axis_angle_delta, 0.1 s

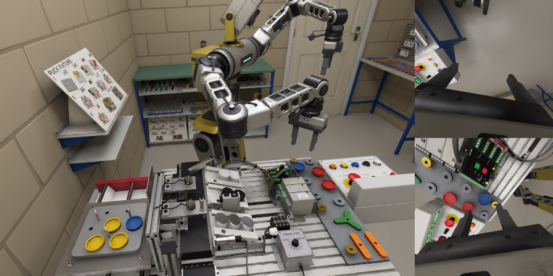R 422 -193 1012, 0 -1 -100, -99 16 0, 54. L 396 244 1162, 0 0 -100, 0 100 0, 110. Base. Camera 520 -954 1485, -47 71 -53, 85 53 -4

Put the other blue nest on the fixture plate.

right position: 0.1 0.8 -4.3; rotation: 0.25 -0.26 0.93 0.8
left position: 0.0 0.0 0.0
base: 0.0 0.0 0.0
